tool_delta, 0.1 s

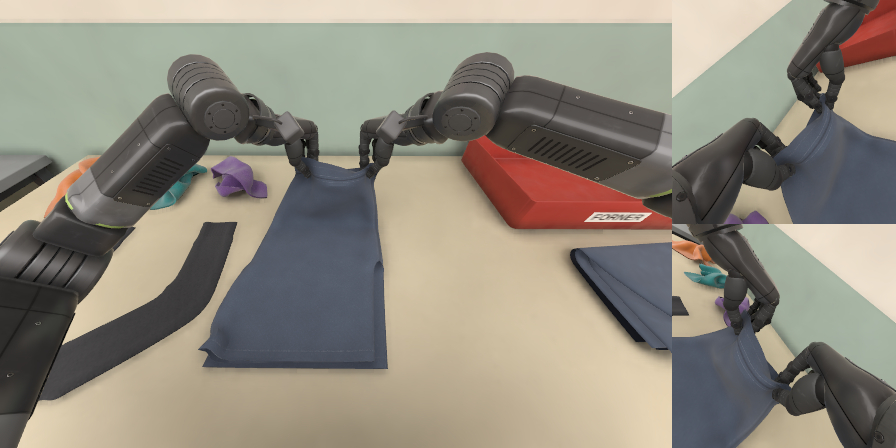R 66 253 406, -15 97 19, -52 -24 82, 1, tips 16 35 125, 21 51 126, 9 51 127, -13 48 122, -27 49 109. L -55 255 406, 14 97 18, -53 23 -81, 2, tips 16 -36 125, 22 -53 127, 4 -53 127, -13 -48 122, -28 -49 110. Base. Head 0 32. Camera 403, 0 72 69, 100 0 0

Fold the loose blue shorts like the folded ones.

R509488489498499500499t503536483i498478490m496488493r500499500l500500500 L509512489502498500498t504465483i497524489m500512494r500500499l500500500 B500500500
